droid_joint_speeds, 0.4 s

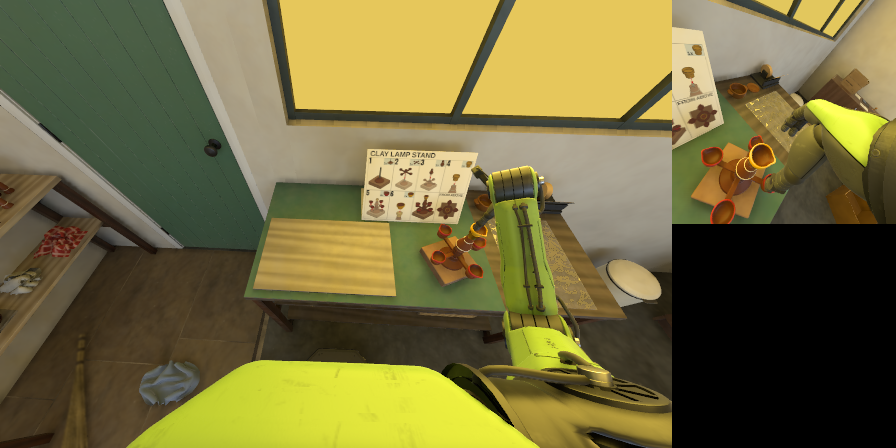R joints 20 34 105 -110 65, 496 -427 1118, 1 1 -100, 31 -95 -1, 78, tips 15 0 125, 24 93 126, 6 93 126, -10 40 66. Torso joints 894. Base. Camera 123 2 1638, 56 2 -83, 3 -100 0

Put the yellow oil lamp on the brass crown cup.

[-0.32, 0.21, 0.48, -0.11, 0.10, 0.19, 0.000, 0.000, 0.000, 0.000, 0.000, 0.000, 0.000, 0.000, 0.000, 0.000, 0.000, 0.000, 0.000, 0.000, 0.000, 0.000]
